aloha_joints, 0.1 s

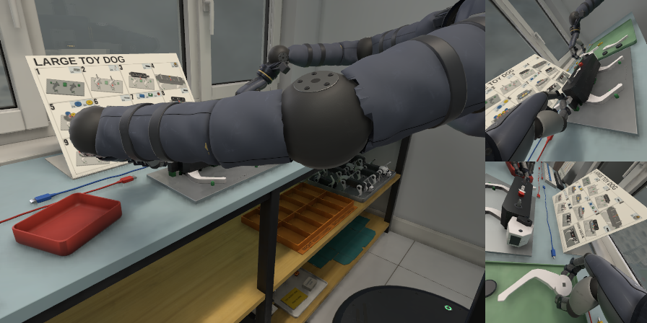R joints 69 58 -75 91 78 -50 1, 606 -282 785, 0 0 -100, 86 51 0, 35, tips 16 23 124, 24 73 125, 6 72 125, -10 43 56, -22 41 51. L joints 66 28 -66 41 127 -66 -84, 679 165 760, 9 -37 -93, -23 90 -38, 0, tips 33 -78 94, 29 -111 121, 6 -40 64, -10 -38 59, -22 -37 55. Torso joints 563. Base. Camera 337 670 1024, 27 -89 -37, -96 -29 2
[1.160, 0.497, -1.156, 0.711, 2.224, -1.145, -1.474, 0.00, 0.033, -0.078, 0.094, 0.029, -0.111, 0.121, 0.006, -0.040, 0.064, -0.010, -0.038, 0.059, -0.022, -0.037, 0.055, 1.198, 1.010, -1.303, 1.586, 1.361, -0.875, 0.023, 0.36, 0.016, 0.023, 0.124, 0.024, 0.073, 0.125, 0.006, 0.072, 0.125, -0.010, 0.043, 0.056, -0.022, 0.041, 0.051, 0.563, 0.000, 0.000, 0.000]

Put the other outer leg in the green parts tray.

[1.153, 0.481, -1.157, 0.684, 2.221, -1.145, -1.491, 0.00, 0.033, -0.079, 0.095, 0.029, -0.110, 0.121, 0.006, -0.040, 0.064, -0.010, -0.038, 0.059, -0.022, -0.038, 0.055, 1.162, 1.008, -1.345, 1.542, 1.358, -0.792, -0.008, 0.21, 0.018, 0.043, 0.119, 0.023, 0.063, 0.123, 0.006, 0.063, 0.123, -0.010, 0.043, 0.056, -0.022, 0.041, 0.051, 0.564, 0.000, 0.000, 0.000]
